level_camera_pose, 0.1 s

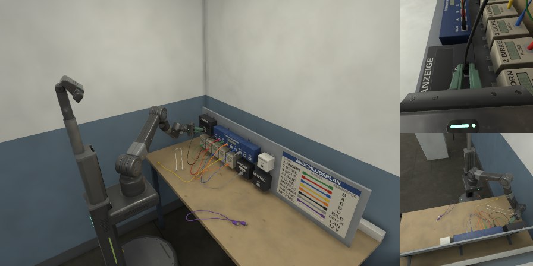R -7 846 1709, 93 0 -36, 0 100 0, 11. Base. Camera 1053, -1 45 89, 100 3 0
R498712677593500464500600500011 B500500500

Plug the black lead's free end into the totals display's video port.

R500711678594500465501600500000
